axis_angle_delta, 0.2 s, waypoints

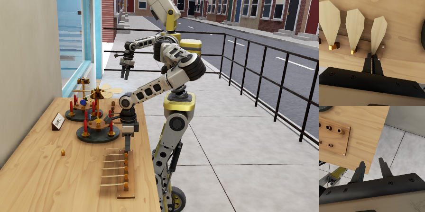R 359 -289 151, 15 14 -98, 69 -73 0, 40. L 154 478 39, 0 0 -100, 23 -97 0, 5. Base. Camera -89 1555 610, 10 -94 -33, -99 -13 5

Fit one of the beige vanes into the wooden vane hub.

right position: 0.0 0.0 0.0
left position: 0.0 0.0 2.0; rotation: 0.02 -0.16 -0.99 0.7; gripper: 0.1
base: 0.0 0.0 0.0
